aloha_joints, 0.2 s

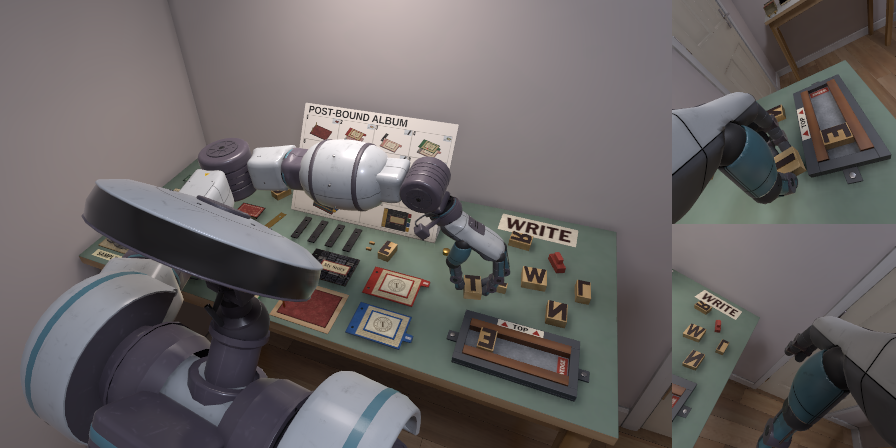R joints 81 87 -8 109 -93 91 -161, 604 -558 301, 0 0 -100, 100 0 0, 119, tips 21 -14 152, 30 130 154, 6 130 155. L joints 126 23 -84 108 85 -59 16, 633 -194 83, -5 -2 -100, -31 95 0, 30, tips 21 -31 153, 30 -81 154, 6 -81 154. Torso joints 272. Camera -74 -317 817, 65 42 -64, 50 -86 -6
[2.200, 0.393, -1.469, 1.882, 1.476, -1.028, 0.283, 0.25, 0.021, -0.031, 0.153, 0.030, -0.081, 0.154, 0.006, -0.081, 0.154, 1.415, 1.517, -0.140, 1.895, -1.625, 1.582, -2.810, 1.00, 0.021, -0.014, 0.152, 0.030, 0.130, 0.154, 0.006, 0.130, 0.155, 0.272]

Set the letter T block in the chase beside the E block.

[2.183, 0.301, -1.453, 1.838, 1.544, -1.024, 0.240, 0.13, 0.022, -0.048, 0.149, 0.030, -0.071, 0.151, 0.006, -0.075, 0.152, 1.418, 1.514, -0.139, 1.895, -1.626, 1.585, -2.810, 1.00, 0.021, -0.014, 0.152, 0.030, 0.130, 0.154, 0.006, 0.130, 0.155, 0.272]
